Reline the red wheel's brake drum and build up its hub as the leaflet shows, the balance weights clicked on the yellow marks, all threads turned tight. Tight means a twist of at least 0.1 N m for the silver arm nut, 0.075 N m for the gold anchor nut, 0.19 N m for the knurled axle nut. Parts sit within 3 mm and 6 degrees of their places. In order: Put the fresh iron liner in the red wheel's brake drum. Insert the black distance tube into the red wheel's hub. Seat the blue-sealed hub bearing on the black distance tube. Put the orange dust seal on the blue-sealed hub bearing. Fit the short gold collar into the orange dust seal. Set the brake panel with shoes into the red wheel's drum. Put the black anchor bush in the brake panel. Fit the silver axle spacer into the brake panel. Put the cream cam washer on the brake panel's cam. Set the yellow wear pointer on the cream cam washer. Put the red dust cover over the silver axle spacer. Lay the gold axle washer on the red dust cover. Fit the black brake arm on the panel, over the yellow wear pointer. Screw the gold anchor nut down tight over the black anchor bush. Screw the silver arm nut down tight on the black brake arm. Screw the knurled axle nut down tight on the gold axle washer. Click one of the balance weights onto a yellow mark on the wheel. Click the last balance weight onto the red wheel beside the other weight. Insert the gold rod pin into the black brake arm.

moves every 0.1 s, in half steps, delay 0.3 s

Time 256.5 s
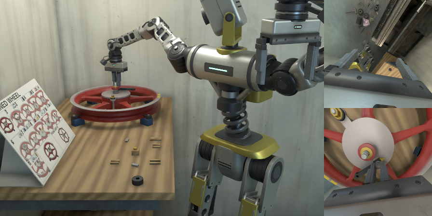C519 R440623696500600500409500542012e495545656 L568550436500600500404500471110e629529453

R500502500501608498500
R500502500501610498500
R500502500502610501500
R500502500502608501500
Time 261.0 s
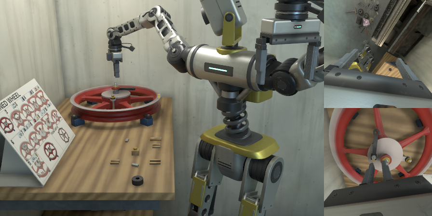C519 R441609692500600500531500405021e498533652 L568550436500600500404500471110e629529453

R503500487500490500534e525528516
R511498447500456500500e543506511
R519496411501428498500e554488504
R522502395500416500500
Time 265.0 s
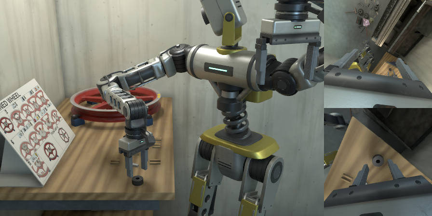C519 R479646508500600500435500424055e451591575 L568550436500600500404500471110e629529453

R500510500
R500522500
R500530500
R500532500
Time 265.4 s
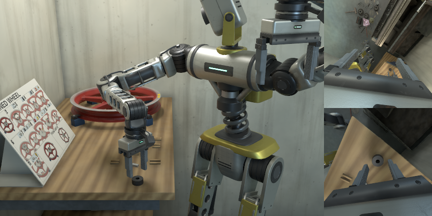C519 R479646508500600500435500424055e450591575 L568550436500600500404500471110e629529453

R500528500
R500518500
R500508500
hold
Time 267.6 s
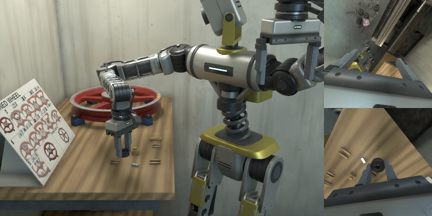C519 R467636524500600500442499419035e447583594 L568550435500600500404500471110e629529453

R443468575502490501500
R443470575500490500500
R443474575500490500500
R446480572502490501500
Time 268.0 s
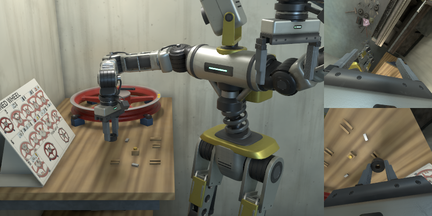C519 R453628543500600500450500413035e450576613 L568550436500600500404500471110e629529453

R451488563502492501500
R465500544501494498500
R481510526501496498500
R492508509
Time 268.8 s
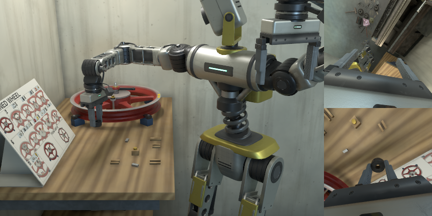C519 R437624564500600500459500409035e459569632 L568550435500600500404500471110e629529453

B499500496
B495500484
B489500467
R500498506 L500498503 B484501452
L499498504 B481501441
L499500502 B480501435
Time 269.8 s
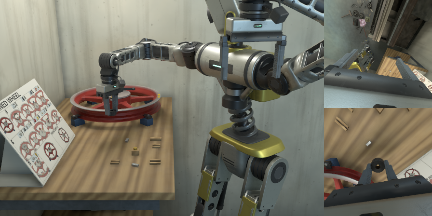C519 R449624598500600500440500420035e482569657 L549550445500600500400500492110e615528449

L500502497 B494500480
hold
R497500497 L501500498
hold
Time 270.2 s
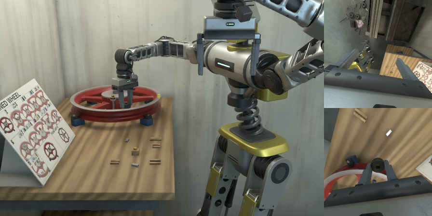C519 R461624618500600500430500429035e504569674 L538550452500600500400500506110e603528447

L501500498
hold
hold
hold
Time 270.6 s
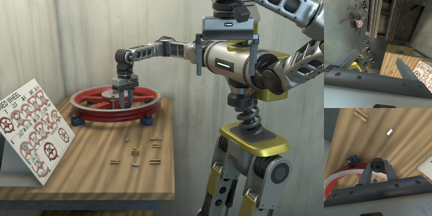C519 R460624618501600500430501429035e505569674 L538550452500600500400500506110e602529447

R498482509500498500500
R493466523500496500500
R484460549500492500500
R476460574500490500500
R471464589500490500500
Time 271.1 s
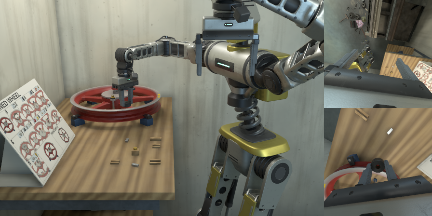C519 R460623619500600500430501429035e506569675 L538550452500600500400500506110e602529447

R470470593500490500500
R470474596500488500500
R469478597502488501500
R468480599502490501500
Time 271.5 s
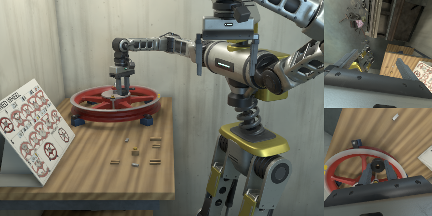C519 R455614636500600500436500423035e512566678 L538550452500600500400500506110e602529447

R468482599502490501500
R469484597502488501500
R469488597502488501500
R470494593500490500500
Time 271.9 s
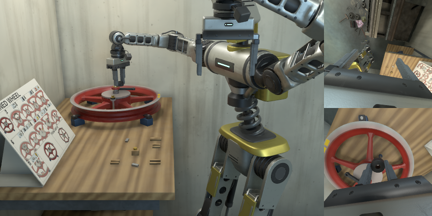C519 R448609658500600499442500418035e516564680 L538550452500600500400500506110e602529447

R474504583501490498500
R482514555503492500500
R491520526
R496514507502498501500
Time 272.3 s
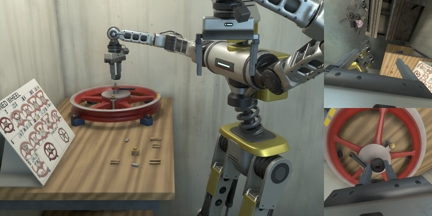C519 R443607677500600499448499414035e513564679 L538550452500600500400500506110e602529447

hold
hold
hold
hold
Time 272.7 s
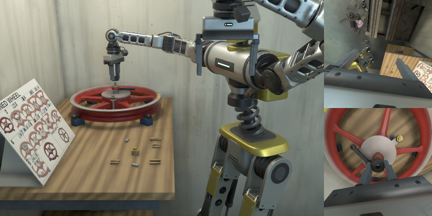C519 R440610684500600500452500412035e511566678 L538550452500600500400500506110e602529447

hold
hold
R498498499
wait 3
R500504500
R500506500
R500504500
hold
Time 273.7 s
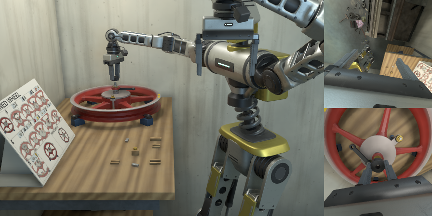C519 R440610684500600500452500412035e511566678 L538550452500600500400500506110e602529447

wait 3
R500500500
R500504500
R502506501
R502508501
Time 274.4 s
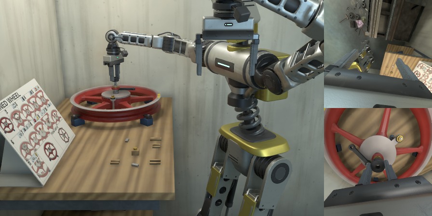C519 R440611684500600500452500412035e511566678 L538550452500600500400500506110e602529447

R500510500
R500510500
R500508500
R500508500
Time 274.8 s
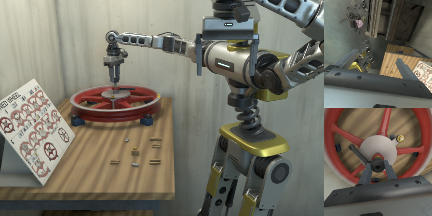C519 R440612684500600500452500412035e511566678 L538550452500600500400500506110e602529447

R500508500
R500508500
R500506500
hold
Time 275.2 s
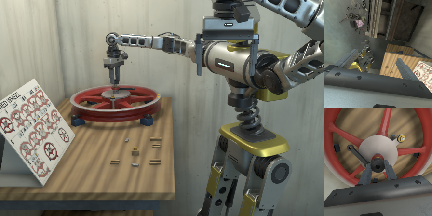C519 R440615684500600500452500412035e511566678 L538550452500600500400500506110e602529447

hold
R498502499500548500500
R500502500500596500500
R500502497500610500500
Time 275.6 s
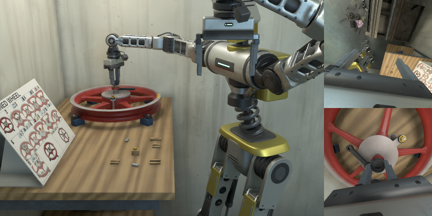C519 R440616684500600500452500412035e511566678 L538550452500600500400500506110e602529447

R500502497500612500500
R500502497500612500500
R498502499500612500500
R498502499500612500500
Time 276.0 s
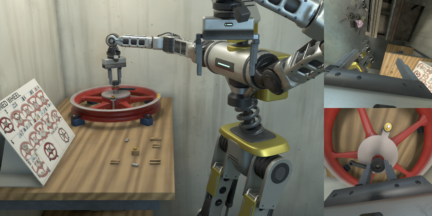C519 R440616685500600500412500452035e511566678 L538550452500600500400500506110e602529447

R498502499500612500500
R498502499500612500500
R497502497500612500500
R497502497500612500500
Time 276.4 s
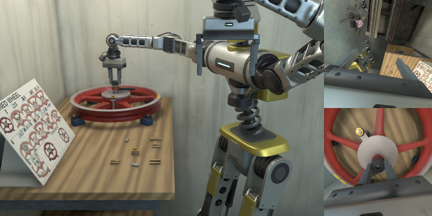C519 R440616685500600500406500535035e512566678 L538550452500600500400500506110e602529447

R497502497500612500500
R496502499500612500500
R497500500500612500500
R497500500500612500500
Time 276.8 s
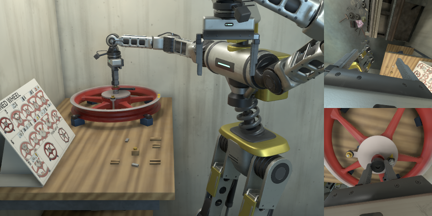C519 R440616684500600500474500597035e512566678 L538550452500600500400500506110e602529447

R497500500502614501500
R497500500502614501500
R497500500500612500500
R497500500502612501500
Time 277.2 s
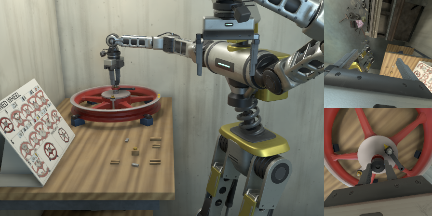C519 R440616684500600500547500588035e512566678 L538550452500600500400500506110e602529447

R497500500502612501500
R499500502500612500500
R499500502500612500500
R499500502500614500500
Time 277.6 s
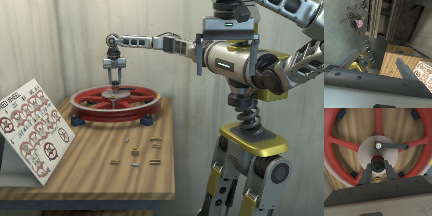C519 R440616684500600500597500522035e512566678 L538550452500600500400500506110e602529447

R499500502500614500500
R500500500500612500500
R500500500500604500500
R500500500500566500500
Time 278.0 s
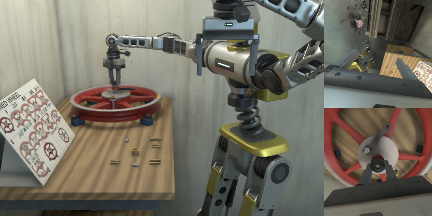C519 R440616684500600500574500433035e511566678 L538550452500600500400500506110e602529447

hold
hold
hold
R500500500500500500511
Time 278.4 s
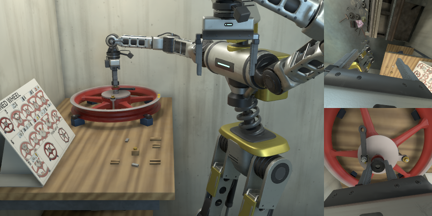C519 R440616684500600500523500403035e511566678 L538550452500600500400500506110e602529447

hold
hold
hold
R500500500500474500500
R500500500500430500500
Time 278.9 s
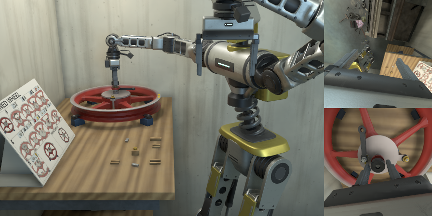C519 R440616684500600500522500402046e511566678 L538550452500600500400500506110e602529447

R502500501500400500500
R502500501500390500500
R500498500500388500500
R498500499500388500500
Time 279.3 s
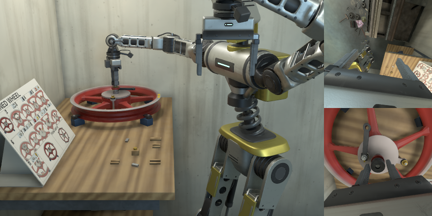C519 R440616684500600500545500411046e511566678 L538550452500600500400500506110e602529447

R500500500500390500500
R500500500500390500500
R500500500500388500500
R500500500500388500500
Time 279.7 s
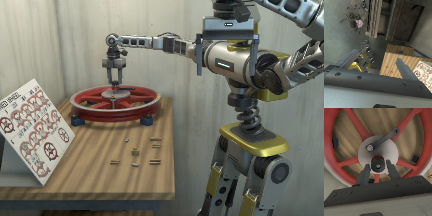C519 R440616684500600500597500475046e511566678 L538550452500600500400500506110e602529447

R500500500500390500500
R500500500500390500500
R500500500500388500500
R500500500500388500500
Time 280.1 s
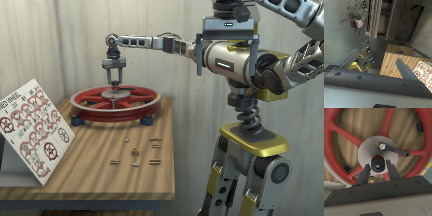C519 R440616684500600500589500546046e511566678 L538550452500600500400500506110e602529447

R500500500500390500500
R500500500500390500500
R500500500500388500500
R500500500500388500500
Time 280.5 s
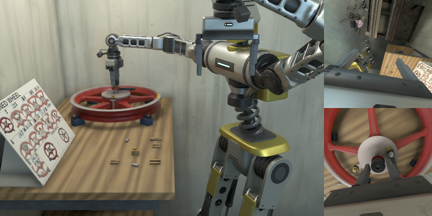C519 R440616684500600500524500597046e511566678 L538550452500600500400500506110e602529447

R500500500500390500500
R500500500500390500500
R500500500500388500500
R500500500500388500500
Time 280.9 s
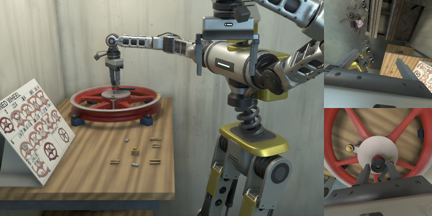C519 R440616684500600500435500576046e512566678 L538550452500600500400500506110e602529447

R500500500498390499500
R500500500498390499500
R500500500500388500500
R500500500500388500500
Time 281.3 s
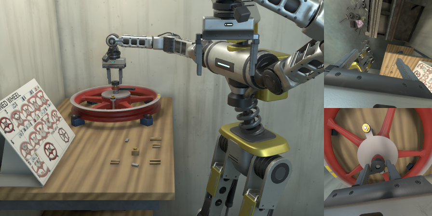C519 R440616684500600500400500502046e512566678 L538550452500600500400500506110e602529447

R500500500500414500500
R500500500500460500500
R500500500500490500460
R500500500500500500460
